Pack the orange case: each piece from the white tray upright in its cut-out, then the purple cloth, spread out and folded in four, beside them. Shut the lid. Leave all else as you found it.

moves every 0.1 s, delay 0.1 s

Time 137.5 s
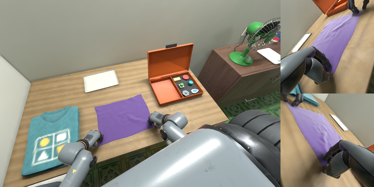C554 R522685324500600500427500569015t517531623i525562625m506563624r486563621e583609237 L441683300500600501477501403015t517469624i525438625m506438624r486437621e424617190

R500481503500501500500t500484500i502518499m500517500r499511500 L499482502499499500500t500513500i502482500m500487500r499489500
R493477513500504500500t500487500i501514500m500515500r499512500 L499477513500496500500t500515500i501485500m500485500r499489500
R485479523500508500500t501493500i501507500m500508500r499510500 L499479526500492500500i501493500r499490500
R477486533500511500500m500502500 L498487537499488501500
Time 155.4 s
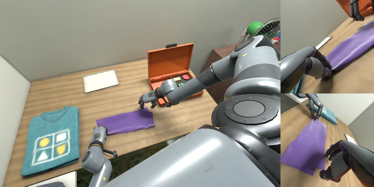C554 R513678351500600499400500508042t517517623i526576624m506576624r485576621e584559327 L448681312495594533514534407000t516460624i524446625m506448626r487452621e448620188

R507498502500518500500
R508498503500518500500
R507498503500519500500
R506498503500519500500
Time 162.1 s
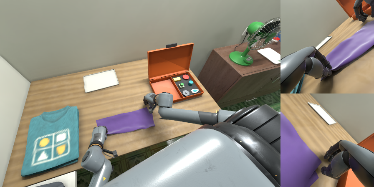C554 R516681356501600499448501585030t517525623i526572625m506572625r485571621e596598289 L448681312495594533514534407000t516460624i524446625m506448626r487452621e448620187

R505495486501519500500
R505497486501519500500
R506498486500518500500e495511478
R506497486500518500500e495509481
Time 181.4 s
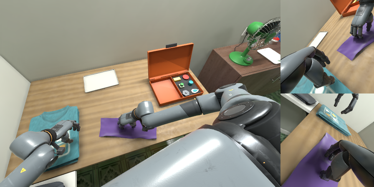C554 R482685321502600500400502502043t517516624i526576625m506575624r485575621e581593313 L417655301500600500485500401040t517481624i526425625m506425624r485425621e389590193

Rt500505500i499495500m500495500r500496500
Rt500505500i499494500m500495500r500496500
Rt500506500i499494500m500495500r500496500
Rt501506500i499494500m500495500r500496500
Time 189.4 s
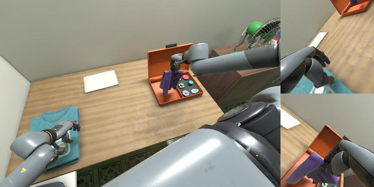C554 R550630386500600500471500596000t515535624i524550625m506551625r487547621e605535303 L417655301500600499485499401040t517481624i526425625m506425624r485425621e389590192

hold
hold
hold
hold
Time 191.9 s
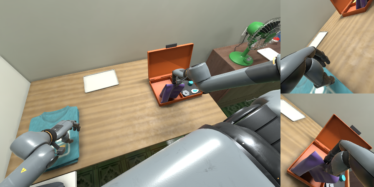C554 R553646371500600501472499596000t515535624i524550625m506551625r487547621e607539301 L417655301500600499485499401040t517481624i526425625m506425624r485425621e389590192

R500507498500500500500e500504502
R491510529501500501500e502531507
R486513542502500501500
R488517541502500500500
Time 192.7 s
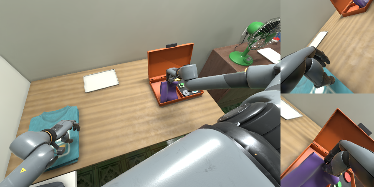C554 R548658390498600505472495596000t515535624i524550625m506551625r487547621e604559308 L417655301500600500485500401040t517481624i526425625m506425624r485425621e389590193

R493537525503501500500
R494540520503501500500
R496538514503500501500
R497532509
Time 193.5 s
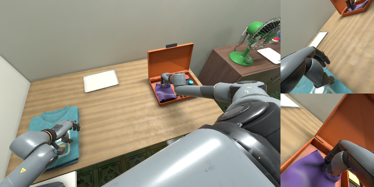C554 R544681402497600509472490596000t515535624i524550625m506551625r487547621e590587311 L417655301500600499485499401040t517481624i526425625m506425624r485425621e389590192

R500499499
R502488497
R503475494499500499500e515473504
R504462492498500499500e519458506
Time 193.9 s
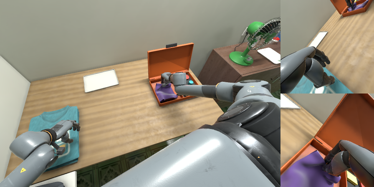C554 R545677401497600509473490596000t515535624i524550625m506551625r487547621e591585310 L417655301500600499485499401040t517481624i526425625m506425624r485425621e389590192

R505455489497500499500
R506452484497500499500
R506453480497500499500
R508455475496500499500
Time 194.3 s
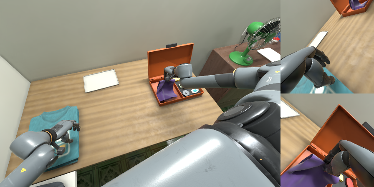C554 R547659395499600506473494596000t515535624i524550625m506551625r487547621e600566311 L417655301500600499485499401040t517481624i526425625m506425624r485425621e389590192

R509457472
R510461469497500500500
R510465466496500499500
R512474463
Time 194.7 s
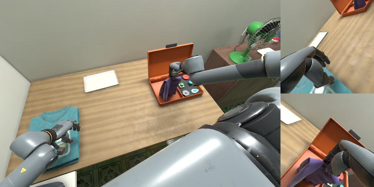C554 R550641383500600502473498596000t515535624i524550625m506551625r487547621e605544305 L417655301500600499485499401040t517481624i526425625m506425624r485425621e389590192

R512485462
R512495459
R513500458498500500500
R514501457
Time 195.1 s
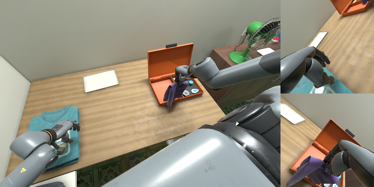C554 R555635366501600502473499596000t515535624i524550625m506551625r487547621e604525299 L417655301500600499485499401040t517481624i526425625m506425624r485425621e389590193

R513502459
R512506465
R510511472
R506517482
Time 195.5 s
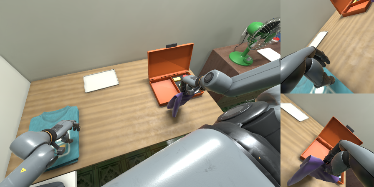C554 R560637350500600501473499596000t515535624i524550625m506551625r487547621e603517293 L417655301500600499485500401040t517481624i526425625m506425624r485425621e389590193

R502520491499499500500
R501514497
hold
hold
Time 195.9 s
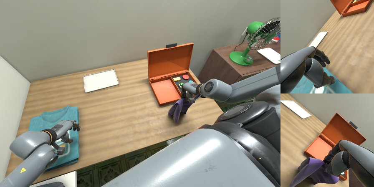C554 R561643346500600500472500596000t515535624i524550625m506551625r487547621e605521294 L417655301500600499485499401040t517481624i526425625m506425624r485425621e389590192

R500499499
hold
hold
hold
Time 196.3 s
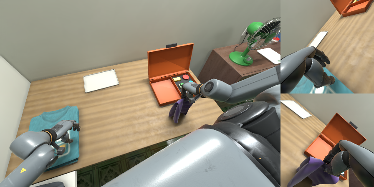C554 R561643346500600500472500596000t515535624i524550625m506551625r487547621e605521294 L417655301500600499485500401040t517481624i526425625m506425624r485425621e389590193

hold
hold
hold
hold
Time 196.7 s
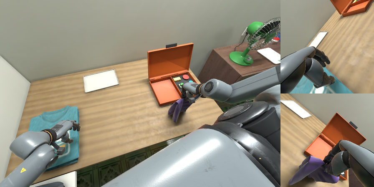C554 R561643346500600500472500596000t515535624i524550625m506551625r487547621e605521294 L417655301500600499485499401040t517481624i526425625m506425624r485425621e389590192

hold
hold
hold
hold
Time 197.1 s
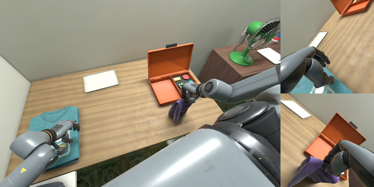C554 R561643346500600500472500596000t515535624i524550625m506551625r487547621e605521294 L417655301500600499485499401040t517481624i526425625m506425624r485425621e389590192

hold
hold
hold
hold
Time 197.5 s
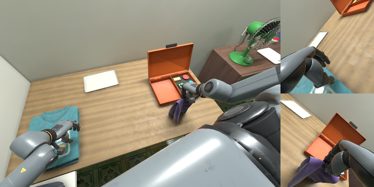C554 R561643346500600500472500596000t515535624i524550625m506551625r487547621e605521294 L417655301500600499485499401040t517481624i526425625m506425624r485425621e389590192

hold
hold
hold
hold
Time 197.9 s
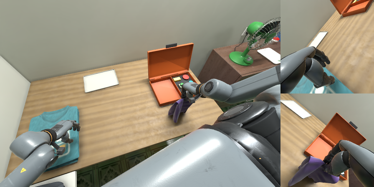C554 R561643346500600500472500596000t515535624i524550625m506551625r487547621e605521294 L417655301500600499485499401040t517481624i526425625m506425624r485425621e389590192

hold
hold
hold
hold
hold
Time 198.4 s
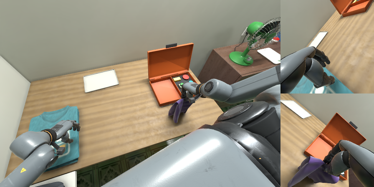C554 R561643346500600500472500596000t515535624i524550625m506551625r487547621e605521294 L417655301500600499485499401040t517481624i526425625m506425624r485425621e389590192

hold
hold
hold
hold
R499500502
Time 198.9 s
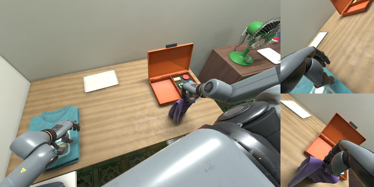C554 R561643346500600500472500596000t515535624i524550625m506551625r487547621e605521294 L417655301500600499485499401040t517481624i526425625m506425624r485425621e389590192

R496503512
R493506523
R491509530
R490510532
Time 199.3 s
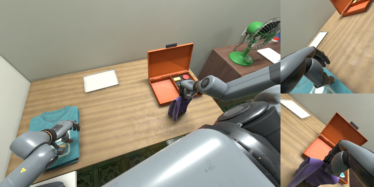C554 R559645353500600500472500596000t515535624i524550625m506551625r487547621e605524296 L417655301500600500485500401040t517481624i526425625m506425624r485425621e389590193

R490512532502500500500
R490514532503500501500
R490515530504500501500
R490516530504500501500
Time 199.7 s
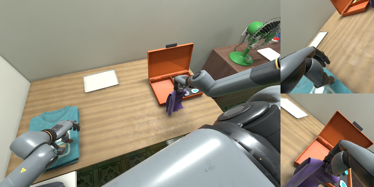C554 R555651367499600502472498596000t515535624i524550625m506551625r487547621e606536302 L417655301500600500485500401040t517481624i526425625m506425624r485425621e389590192

R491517529504500501500
R491518528504500501500e493527514
R491519527504501501500
R491519528504500501500
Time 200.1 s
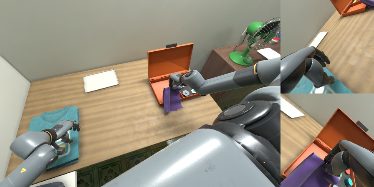C554 R551659380498600507472492596000t515535624i524550625m506551625r487547621e604549308 L417655301500600500485499401040t517481624i526425625m506425624r485425621e389590192

R492520526504500501500
R493520523504500501500
R494519521504501501500
R494518521504501501500
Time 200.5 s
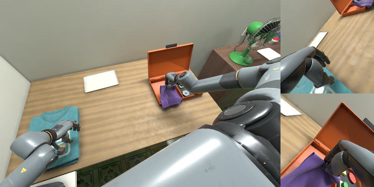C554 R548668391496599512473487595000t515535624i524550625m506551625r487547621e600563312 L417655301500600499485499401040t517481624i526425625m506425624r485425621e389590192

R493518520504500500500
R494518518504500500500
R495516515503500501500
R496514513502500501500e488522500
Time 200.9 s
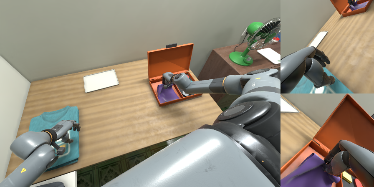C554 R545676400495598518473482595000t515535624i524550625m506551625r487547621e594576313 L417655301500600499485499401040t517481624i526425625m506425624r485425621e390590192

R496512512502500500500
R496511511
R498507506
hold
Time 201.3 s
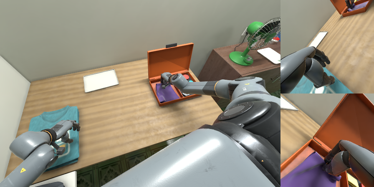C554 R544680405495598520473480594000t515535624i524550625m506551625r487547621e589585313 L417655301500600499485499401040t517481624i526425625m506425624r485425621e389590192

R500500500
hold
Rr500501500
Rt503510497i500498499m500501499r499507501
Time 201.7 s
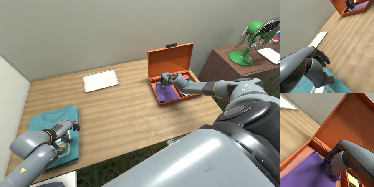C554 R544681405495598520473480594000t515535624i524550625m506551625r487547621e588586313 L417655301500600499485499401040t517481624i526425625m506425624r485425621e389590193

Rt502496499i501513501m500513500r499514501
Rt502486500i502523500m500522501r498523501
Rt501482500i502521500m500516499r498517500
Rt500488500i501514499m500511499r499509499
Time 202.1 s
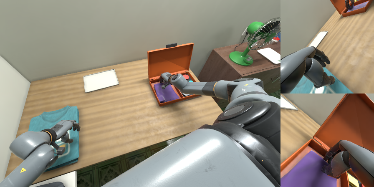C554 R544681405495598520473480594023t517527623i525566625m506567626r486566622e588586313 L417655301500600499485499401040t517481624i526425625m506425624r485425621e389590192

Rt500495500i500505499r499506499
hold
hold
Rm500503500
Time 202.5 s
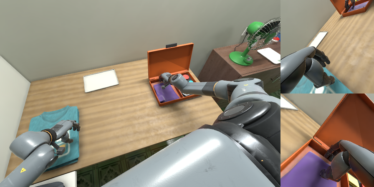C554 R544681405495598520473480594038t517519623i526574624m506572624r485575621e588586313 L417655301500600499485499401040t517481624i526425625m506425624r485425621e389590193

Rm500503501
Rm500504501
R500499501
R500496502
R500491502m500504501
R500483500
R501476496m500499500
